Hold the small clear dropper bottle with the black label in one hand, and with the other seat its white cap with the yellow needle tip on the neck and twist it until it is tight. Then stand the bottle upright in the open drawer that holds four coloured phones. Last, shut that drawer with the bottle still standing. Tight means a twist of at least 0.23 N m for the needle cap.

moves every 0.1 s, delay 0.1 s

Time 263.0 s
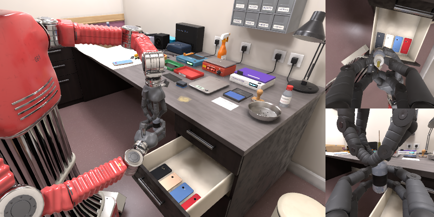C531 R488629431535497594594498465024t518480646i518521645m482520645r482480646e408611323 L485616428498600502574503433016t520514645i518482646m482494645r482504646e457552503

L498500501500505501500
L498500501500505501500
L498500500500504500500
L498501500500504500500
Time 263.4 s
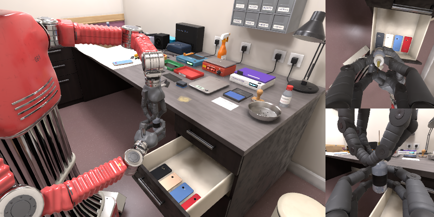C531 R488629431535497594594498465024t518480646i518521645m482520645r482480646e408611323 L485616428498600502570503429016t520514645i518482646m482494645r482504646e457552503

L498501501500504500500i501543473
L498500501499505501500i501543473
L498500501500505500500i502543473
R499498500500500500500 L499499500500499500500i502543473
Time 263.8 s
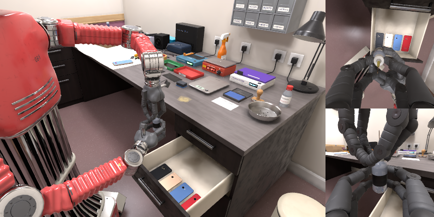C531 R488629431535497594594498465024t518480646i518520645m482520645r482480646e408611323 L485616428498600502567503426016t520514645i518482646m482494645r482504646e457552503

Li502543473
R499499500 L499499500500499500500i502543473
Li502543473
Li502543473
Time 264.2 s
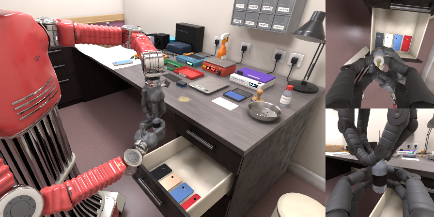C531 R488629431536497593593498464024t518480646i518521645m482520645r482480646e408612323 L485616428499600502568502427016t520514645i518482646m482494645r482504646e457552503

Lt498473486i502543473
L499499500500503500500i502543473
L499499501500505500500i502543473
Ri500459477m500461479r500541477 L499499501500505500500i503542472
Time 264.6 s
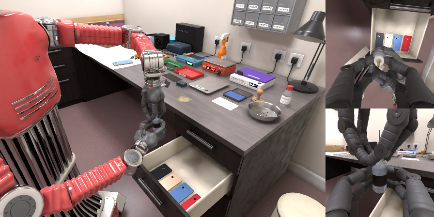C531 R488629431536497593593498464024t518480646i518521645m482520645r482480646e408612323 L485616428499600502567503426016t520514646i518482646m482494645r482504646e457552503

L499499500t498472485i503542473
Li503542473
Li503542473
Rt500523490i500467485m500469486r500533485 Li503542473
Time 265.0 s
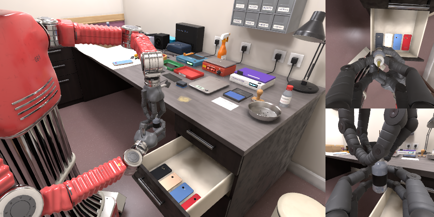C531 R488629431536497593593498464024t518480646i518521645m482520645r482480646e408612323 L485616428499600502564502424016t520514646i518482646m482494645r482504646e457552503

Rt500508497i500488496m500489496r500512496 Li503542473
Rt500499500i500500501m500500501r500501500 Li503542473
Rr500500499 Li503542473
Ri500501500m500501500 Li503542473
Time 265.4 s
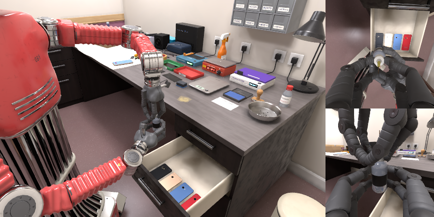C531 R488629431536497593593498464027t518478646i518522646m482520645r482478647e408612323 L485616428499600502564502424016t519514646i518482646m482494645r482504646e457552503

Rt500500499r500501499 Li503542473
Rt500498499i500502499m500502499r500499499 Li503542473
Rt500493500i500506500m500508500r500493500 Li503542473
Rt500488500i500512500m500511500r500488500 Li503542473
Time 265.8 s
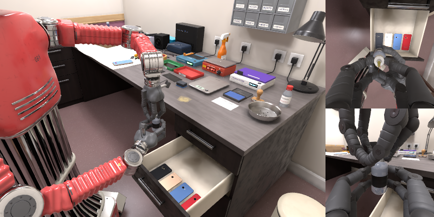C531 R488629431535497593593498465031t518476646i518524646m482522646r482476646e408611323 L485616428499600502564502423016t518514646i518482646m482494645r482504646e457552503

Rt500490501i500510501m500511501r500488500 Li503542473
Rr500494501 Li503542473
Rr500498500 Lt500477489i503535481m500532479r500466477
R499499499 Lt500483493i504527487m500524486r500474484
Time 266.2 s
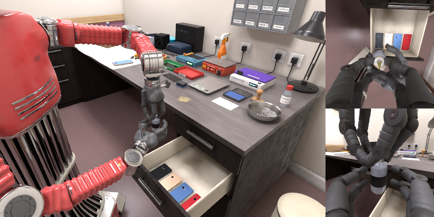C531 R488629431535497594594498465054t518465647i518535647m482534646r482464647e408611323 L485616428499600502564503423016t518515646i518482646m482494645r482504646e457552503

R497499493 Lt500487495i504521491m500518490r500479489
R494499486 Li504521491
R490499477 L499498500i504521491
R487498472 L499499500500499500500i503520491
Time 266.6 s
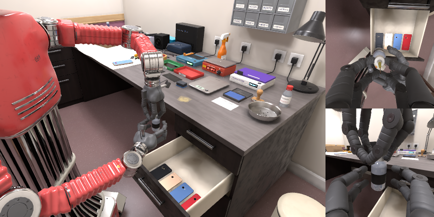C531 R487629428535497593593498465054t518465647i518535647m482534646r482465646e407611320 L485616428499600502564503423017t517516647i518483646m482494646r482504646e457552503

R486498466 L502503499500496500500i503520491
R486496464500501500500 L506508497500492500500t501485494i503520491
R487494467497505502500 L510514495500488499500i503520491
R488492471493509505500 L513518493499485499500i503520492
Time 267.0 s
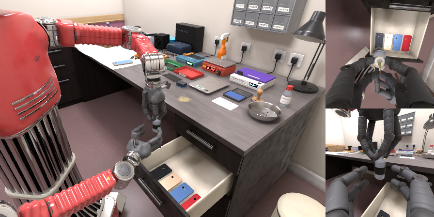C531 R482629415536497593593498464054t518465647i518535647m482535646r482465646e400610309 L486618427499600502568503427017t518516647i518482646m482493646r482504646e457553502

R487490471491512506500e492473456 L514522493499483499500i503520492
R487488468491513507500e493468456 L515523493500482499500i503520492
R486488467491513507500 L515523492500481499500t500484493i503522490m500521488r500477487
R486487467491513506500e489470466 L516522492499481499500t500485494i503520492m500519490r500479489
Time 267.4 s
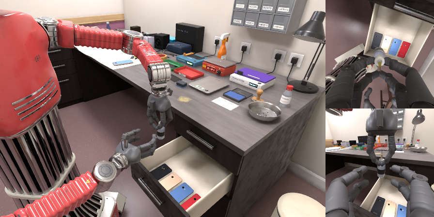C531 R478626403549511586587501450054t518465647i518535647m482535646r482465646e396600292 L492627425499600502583502444017t518516647i518482646m482493646r482504646e458558497

R487488468492512506500e487474472 L516522492499481499500i503520492
R487490471492510506500e486479477 L516522493500482499500t500482492i503524489m500523487r500475485
R490490474493510505500e488482481 L515521493500483499500t500483492i503523490m500522488r500477486
R491491479494508504500e491485486 L513519493499484499500t500485494i503520492m500519490r500479488
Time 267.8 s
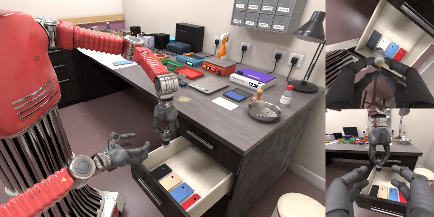C531 R473622389562525575577501436054t518465647i518535647m482535646r482465646e391589279 L499636421499600501595501468017t518516647i518482646m482493646r482504646e458563491

R494493485496506503500e494488490 L510514495499487499500t500484493i503522491m500521489r500477487
R495495489497504503500 L508512496500490499500t500485494i503520492m500519490r500479489
R497497494 L506507497500493499500i503520492
R498498498499501500500 L504504498500495500500i503520492r500479488
